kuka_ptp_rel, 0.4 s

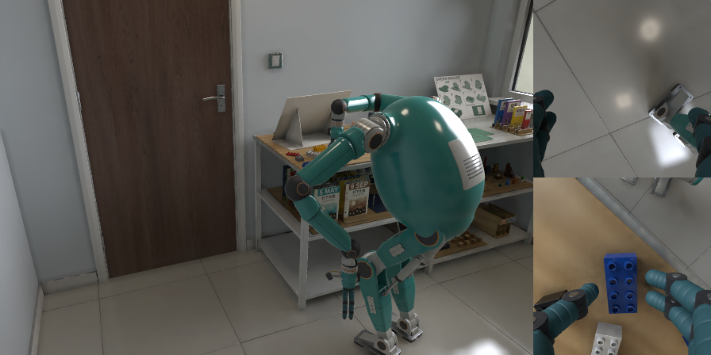R joints 107 43 -68 114 87 -95 -20, 410 -19 820, 0 0 -100, -41 91 0, 46, tips 0 -32 146, 12 31 147, -12 31 147. L joints 40 69 -123 108 -30 -45 -92, -8 395 435, 0 -1 -100, 67 -75 1, 126, tips 0 75 145, 12 -74 147, -12 -74 147. Torso joints 362. Base. Camera -774 1496 1480, 69 -62 -38, -67 -74 0

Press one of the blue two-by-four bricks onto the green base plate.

R: PTP_REL {A1 -0.59, A2 -0.13, A3 -0.43, A4 -0.02, A5 -0.79, A6 0.41, A7 -0.07}
R: GRIP(43.5)
R: SET_thumb({thumb_x 0.0, thumb_y 1.7, thumb_z 0.2})
R: SET_index({index_x 0.0, index_y -2.6, index_z 0.0})
R: SET_middle({middle_x 0.0, middle_y -2.6, middle_z 0.0})
